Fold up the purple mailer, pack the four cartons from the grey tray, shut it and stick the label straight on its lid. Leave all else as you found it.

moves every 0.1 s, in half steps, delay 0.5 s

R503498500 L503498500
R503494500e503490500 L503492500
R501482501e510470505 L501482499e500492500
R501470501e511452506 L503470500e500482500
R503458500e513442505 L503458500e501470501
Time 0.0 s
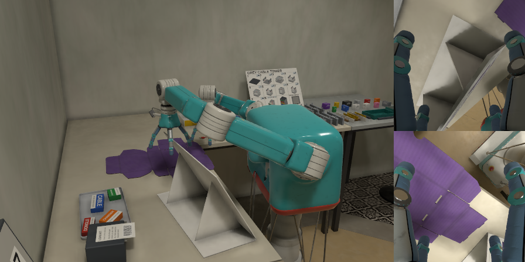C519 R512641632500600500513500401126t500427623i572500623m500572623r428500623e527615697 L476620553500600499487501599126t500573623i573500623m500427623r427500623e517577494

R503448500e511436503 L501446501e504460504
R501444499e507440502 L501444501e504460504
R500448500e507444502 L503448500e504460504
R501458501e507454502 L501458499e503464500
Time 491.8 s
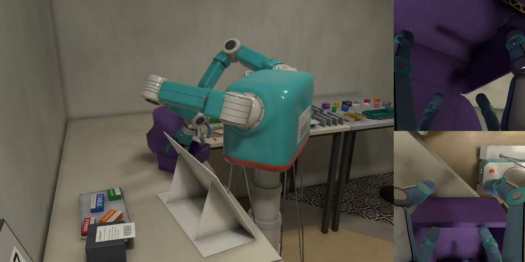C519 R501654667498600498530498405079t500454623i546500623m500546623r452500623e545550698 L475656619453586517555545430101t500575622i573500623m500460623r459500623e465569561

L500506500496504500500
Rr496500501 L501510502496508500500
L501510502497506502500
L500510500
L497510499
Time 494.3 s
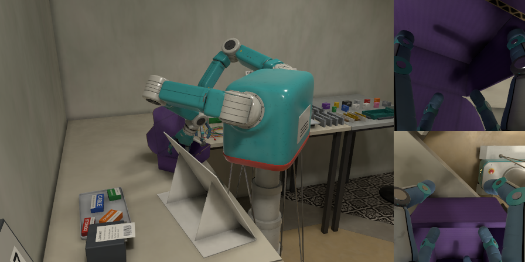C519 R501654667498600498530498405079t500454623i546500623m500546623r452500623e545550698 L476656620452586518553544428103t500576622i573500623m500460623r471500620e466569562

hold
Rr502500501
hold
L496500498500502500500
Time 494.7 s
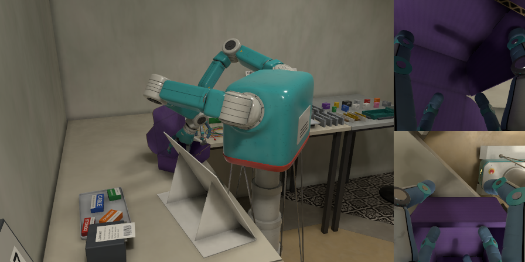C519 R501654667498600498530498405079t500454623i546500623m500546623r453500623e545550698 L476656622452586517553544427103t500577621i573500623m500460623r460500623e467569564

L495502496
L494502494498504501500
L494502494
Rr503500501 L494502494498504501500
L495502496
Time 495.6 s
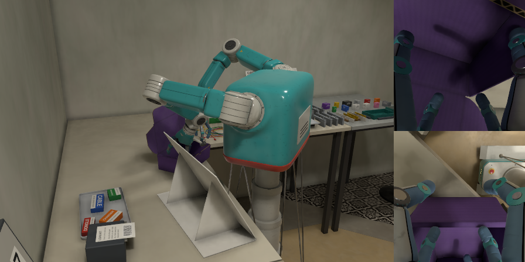C519 R501654667498600498530498405079t500454623i546500623m500546623r453500623e545550698 L476656621453586518551543426104t500578621i573500623m500460623r459500623e466569563

Rr504500501 L496508498
Rr504500500 L497512499
L497512499
Rm500501501 L499512498r499500500
L498516497r498500501
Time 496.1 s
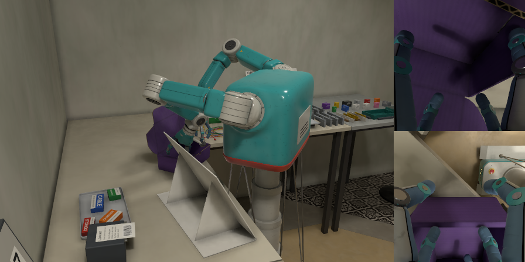C519 R501654667498600498530498405079t500454623i546500623m500546623r453500623e545550698 L476657621453586518551543425103t500577621i573500623m500460623r459500623e466569563

Rr505500501 L498518497r498500501
L498520497r498500502
L497520495r498500503
Lr501500503
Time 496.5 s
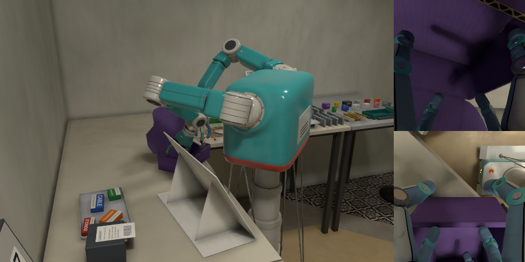C519 R501654667498600498530498405079t500454623i546500623m500546623r453500623e545551698 L475658621452586518550543425103t500577621i573500623m500460623r459500623e466570563

hold
Rr506500501
Lr497500500
Lr491500499
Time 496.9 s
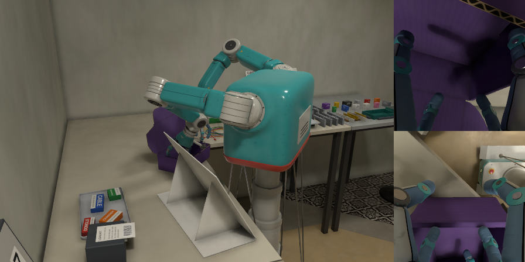C519 R501654667498600498530498405079t500454623i546500623m500546623r453500623e545551698 L476659621451585517549544424103t500577621i573500623m500460623r458500622e467571564

L495506496r486500499
L496506498r484500500
Rr506500501 L497506499r480500500
Rr507500501 L497504499
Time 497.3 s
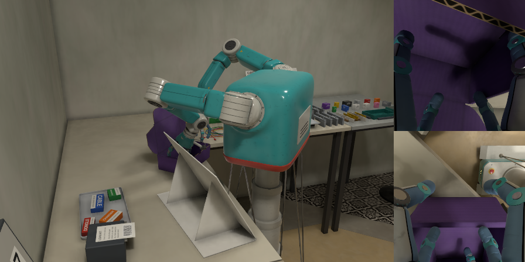C519 R501654667498600498530498405079t500454623i546500623m500547623r453500623e545551698 L476660621451586517549543424103t500577621i573500623m500460623r464500624e467572564

L497504499r481500500
L497502502r483500500
L498500504r485500500
L499500505r488500501
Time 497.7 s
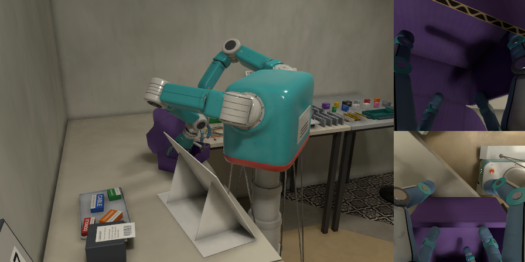C519 R501654667498600498530498405079t500454623i546500623m500547623r453500623e545550698 L476661621452586518549543424104t500577621i573500623m500460623r462500622e467572564

L500498507r491500501
Lr496500502
Rr507500500 Lr501500502
Lr506500502
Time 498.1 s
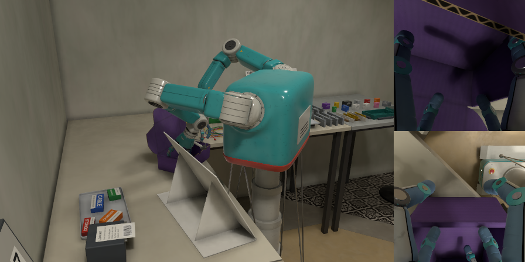C519 R500654667498600498530498405079t500454623i546500623m500547623r453500623e545550698 L477661622452586518550543425104t500577621i573500623m500460623r457500622e467573565

Lr510500500
Lr509500499
Rm500500501 L504496507r502500498
Rr507500501 L506494510r498500499
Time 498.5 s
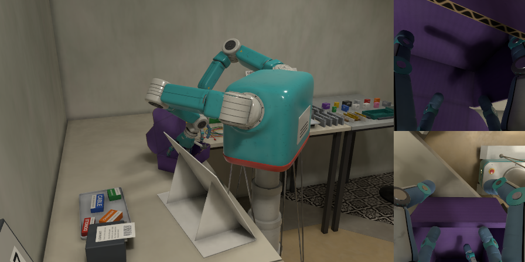C519 R500654667498600498530499405080t500454623i546500623m500547623r453500623e545550698 L477661623452586518550543425104t500577621i573500623m500460623r454500624e468573565

Rm500499501 L504486507502498499500r496500499
L498480501502496499500e499484498
L496478498502494499500e497484495
Re485510490 L496478498503494498500e497486495
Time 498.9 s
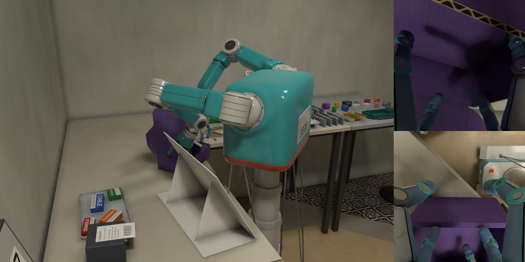C519 R500654667498600498531498405080t500454623i546500623m500547623r453500623e545551698 L477661623453586518550543425104t500577621i573500623m500460623r463500624e468573565

Rm500499502
hold
Rm500498502
hold
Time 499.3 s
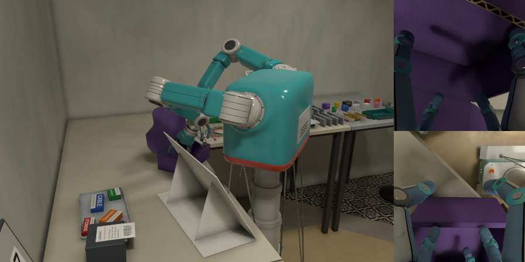C519 R500654667498600498530498405080t500454623i546500623m500547623r453500623e545550698 L477657624453586518552544427104t500577621i573500623m500460623r459500623e468570565

L500498500
L495500496500498500500
Rm500498501 L492500491
L490502487
L490502487
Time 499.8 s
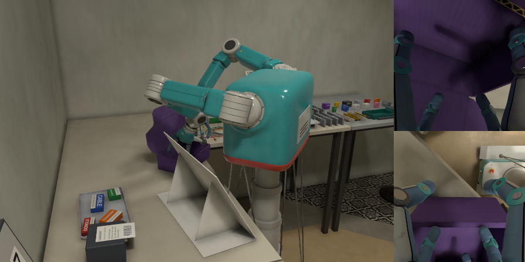C519 R500654667498600498530498405080t500454623i546500623m500547623r454500623e545550698 L477656624453586518554544428104t500577621i573500623m500460623r459500623e468569565

L494506494
L497508499
Rm500497501
hold
Rr508500501
